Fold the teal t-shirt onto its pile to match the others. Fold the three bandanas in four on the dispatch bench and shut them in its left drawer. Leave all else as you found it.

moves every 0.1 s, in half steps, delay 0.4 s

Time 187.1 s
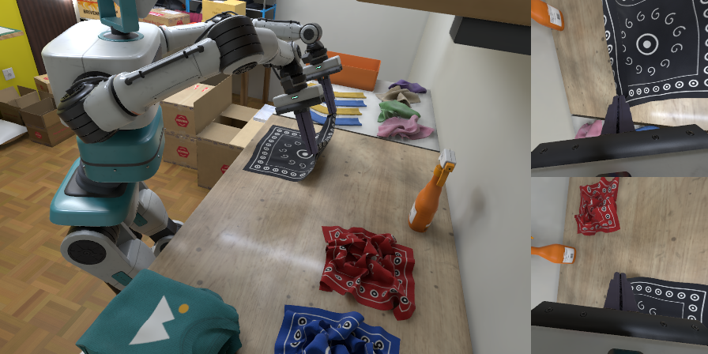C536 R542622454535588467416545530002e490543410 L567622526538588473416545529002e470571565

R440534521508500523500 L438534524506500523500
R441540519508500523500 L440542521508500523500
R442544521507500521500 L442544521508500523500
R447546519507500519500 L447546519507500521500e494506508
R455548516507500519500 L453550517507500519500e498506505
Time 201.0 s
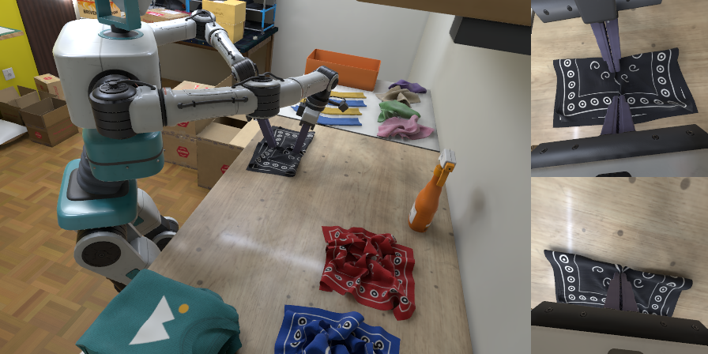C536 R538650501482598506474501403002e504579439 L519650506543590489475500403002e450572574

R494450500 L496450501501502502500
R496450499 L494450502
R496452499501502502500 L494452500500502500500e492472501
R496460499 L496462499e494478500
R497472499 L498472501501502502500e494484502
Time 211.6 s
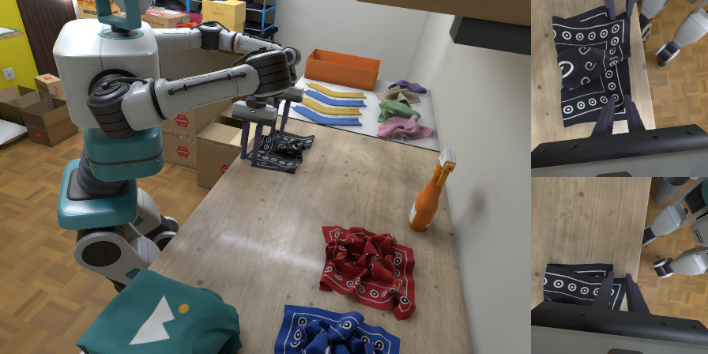C536 R498650483494598481406501533026e506560425 L522649527492597477406500533022e457580567

R500506500501500502500
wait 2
R498508501501500502492 L500502500500500500494
hold
R500508500500500500496 L500504500500500500497
L502504499
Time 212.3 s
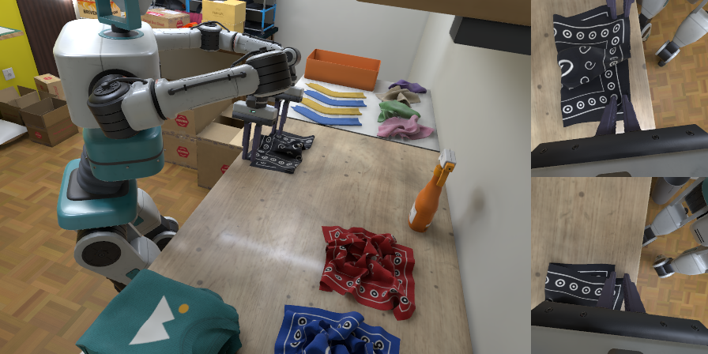C536 R499650483494598481406501533017e506560425 L522649527492597477406500533013e456580567

R497508499501500502497 L500506500
hold
hold
hold
hold
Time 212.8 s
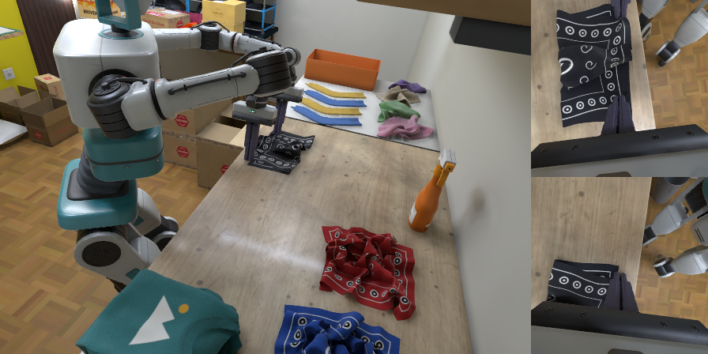C536 R499650483494598481406501533001e506560424 L522650527492597477406501533001e456580567

L500506500
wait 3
R502494495 L497492503
R507478489 L493478509501500502500
R509458484498498501500 L489458512
R507444478 L488444513
R507436476 L491438512
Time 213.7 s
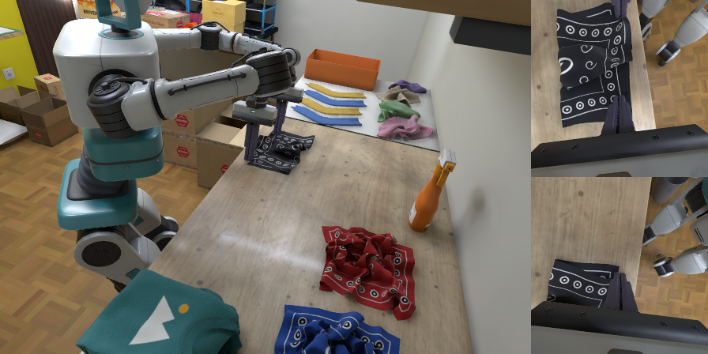C536 R498650483494598482406500533001e506560424 L522650527492597477406501533001e456580567

R504436475497500499500 L499438509499500498500
R499436473497500497500 L505436509501500496500
R495434474499500496500 L507436508501500496500e499462496
R494436472499500496500 L508436506501500496500
R497440473 L508438504
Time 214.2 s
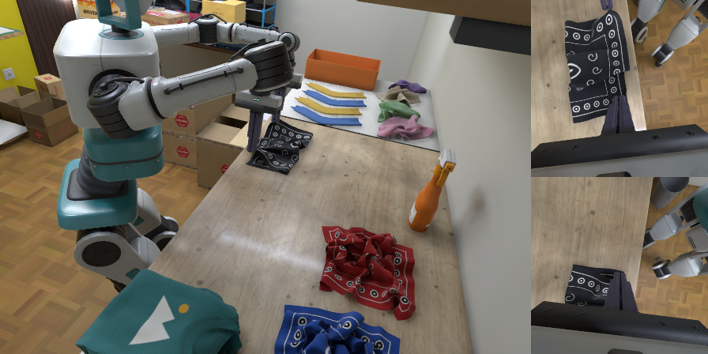C536 R501635477494598481405501533001e505552417 L520635531493597477406501533001e454574570

R497452480497500499500e488470483 L506450504501500497500
R499466485 L504466505
R499482492 L503482501
hold
hold
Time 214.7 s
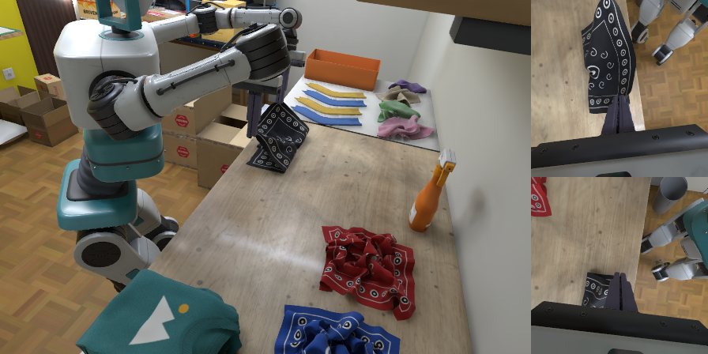C536 R500619470497598480405504532001e502543409 L522619532496597478406504533001e453565569

hold
L500500500499500498500
hold
hold
hold
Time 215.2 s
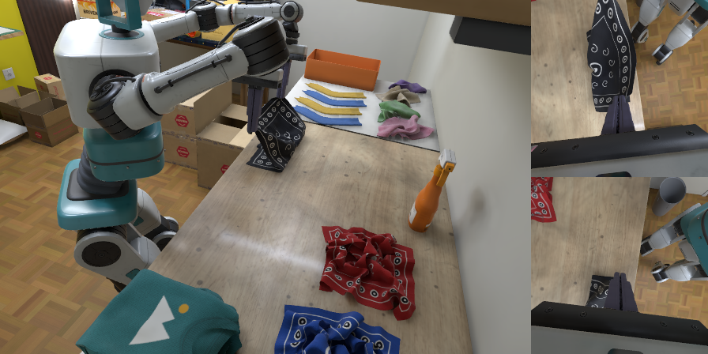C536 R500617469497598479405504532001e501542408 L522616533496597478406504533001e454564568

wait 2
R497490499499500498500 L498490501
R496478495 L497478499
R495464491499502498500 L497462497501500497500
R494452489499502498500 L496450495
R493440486499500496500 L494440496499500496500
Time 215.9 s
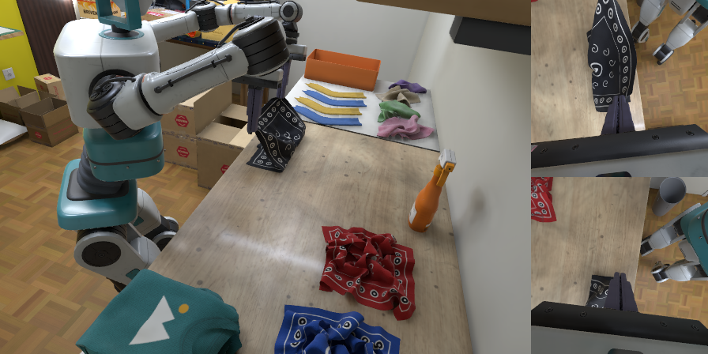C536 R500617469497598479406504532001e501542408 L522616533497597478406505533001e453564569

R490430484 L495432493499500496500
R490426482499500496500 L494428496501500496500e494464489
R490426482e472464487 L494426494501500496500e495458485
R490426482499500496500e462452488 L494426494e494460483
R490426482e452444489 L491426493501500496500
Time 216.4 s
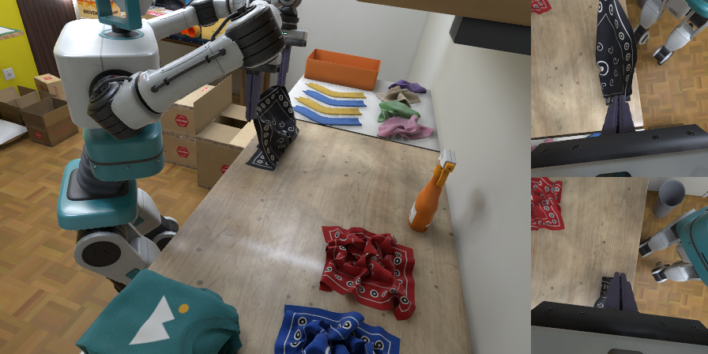C536 R498604466500598479406507533001e498537406 L521603532499597477406507533001e453559568

R487428481e449448488 L490428489
R485428480499502498500e456460488 L486430486499500498500
R482430479499500496500e454462489 L483432483499500498500
R479432478e456466488 L480432479
R476434474497500499500e464476487 L478436474499500498500
